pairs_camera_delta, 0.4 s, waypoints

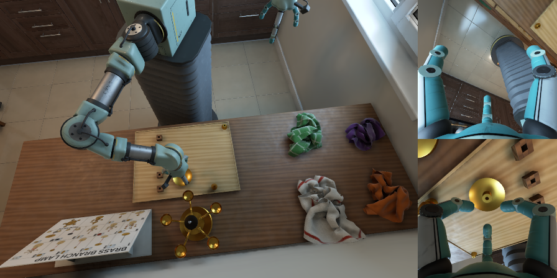R -132 156 932, 2 39 92, -56 -76 34, 51, tips 0 -34 135, 29 17 135, -29 17 135. L 277 -464 828, 2 39 92, -34 87 -36, 142, tips 0 82 147, 71 -41 147, -71 -41 147. Base. Camera 1010, -2 -39 -92

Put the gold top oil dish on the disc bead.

R: position x=+1 y=+17 z=+40 rotation rx=-0.1 ry=+0.2 rz=-0.1 grip=+1 thumb thumb_x=+0 thumb_y=+0 thumb_z=+0 index index_x=+0 index_y=+0 index_z=+0 middle middle_x=+0 middle_y=+0 middle_z=+0 | L: position x=+0 y=+0 z=+0 | base forward=+0 left=+0 turn_left=+0.0
